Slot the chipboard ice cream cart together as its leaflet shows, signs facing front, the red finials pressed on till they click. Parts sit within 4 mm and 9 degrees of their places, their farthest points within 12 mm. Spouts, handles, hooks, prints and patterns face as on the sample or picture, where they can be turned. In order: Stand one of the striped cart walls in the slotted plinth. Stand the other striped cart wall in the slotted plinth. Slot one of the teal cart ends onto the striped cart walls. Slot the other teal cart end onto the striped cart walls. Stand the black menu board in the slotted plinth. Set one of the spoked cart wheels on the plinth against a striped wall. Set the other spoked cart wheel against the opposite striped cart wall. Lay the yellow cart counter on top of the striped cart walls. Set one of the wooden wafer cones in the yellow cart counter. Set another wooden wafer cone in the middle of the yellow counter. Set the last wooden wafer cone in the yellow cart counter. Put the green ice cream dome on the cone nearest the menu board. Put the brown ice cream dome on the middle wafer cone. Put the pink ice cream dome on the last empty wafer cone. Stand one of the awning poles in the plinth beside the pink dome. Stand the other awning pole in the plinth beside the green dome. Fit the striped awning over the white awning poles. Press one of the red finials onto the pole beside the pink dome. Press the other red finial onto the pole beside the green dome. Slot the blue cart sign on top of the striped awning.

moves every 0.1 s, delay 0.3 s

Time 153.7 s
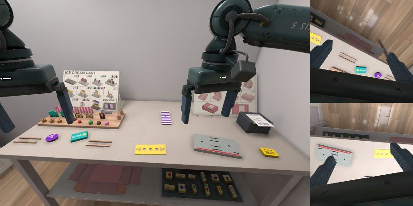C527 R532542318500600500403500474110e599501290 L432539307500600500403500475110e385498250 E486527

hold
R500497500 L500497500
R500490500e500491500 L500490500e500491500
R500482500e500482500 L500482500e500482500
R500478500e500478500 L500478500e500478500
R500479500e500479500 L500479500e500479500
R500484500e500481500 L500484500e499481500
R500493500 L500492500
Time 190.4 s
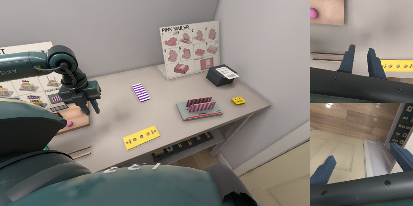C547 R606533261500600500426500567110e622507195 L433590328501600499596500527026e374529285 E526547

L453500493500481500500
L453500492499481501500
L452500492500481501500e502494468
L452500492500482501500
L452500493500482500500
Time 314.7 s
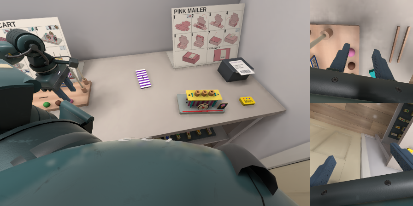C553 R608532254500600500432500574110e619506186 L405593335501600500501500400046e373540268 E531553

L449508500e501501492
L462516499
L478521499
L491515500
hold
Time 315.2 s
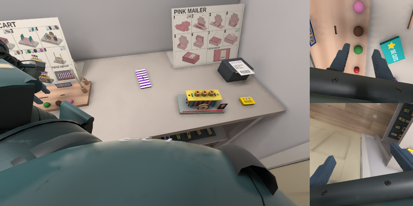C553 R608532254500600500432500574110e619506186 L377596334501600500501500400046e374542259 E531553

L500500500500500501500
L500500500
L500502501500500501489
L499510502
L498517503
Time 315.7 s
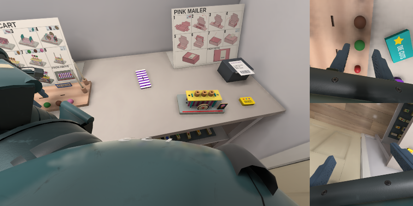C553 R608532254500600500432500574110e619506186 L373602333500600500501500400046e374542258 E531553

L498518502e500505502
L500515501e501508500
L500508500e501505499
Le500499499
hold
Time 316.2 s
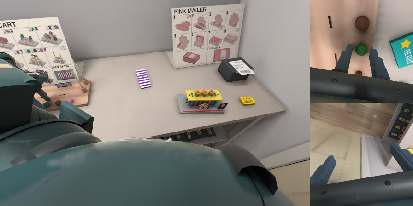C553 R608531254500600500432500574110e619506186 L372608334499600500501500400035e374542260 E531553

L501499500500500500483
hold
L500500500
hold
L500498500
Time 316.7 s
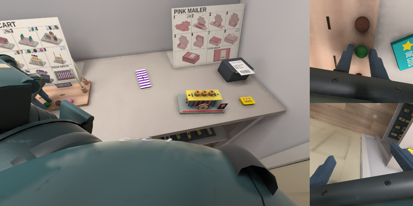C553 R608532254500600500432500574110e619506186 L373609334499600500501500400028e374543260 E531553

L501486500
L506473500
L524471501e500498500
L541478501
L551486501
